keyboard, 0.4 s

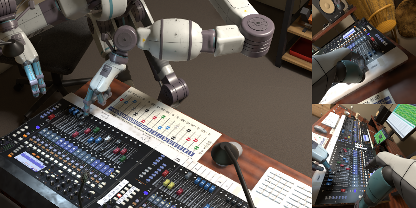R -423 1103 1253, 0 100 0, 50 0 -87, 119, tips 21 -14 152, 30 130 154, 6 130 155. L -209 1285 1317, 1 100 0, 59 -1 80, 0, tips 44 -96 117, 40 -136 149, 7 -50 80. Camera 1378, -2 70 71, 100 2 0

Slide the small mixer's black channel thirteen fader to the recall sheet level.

L> a31 r6 s41
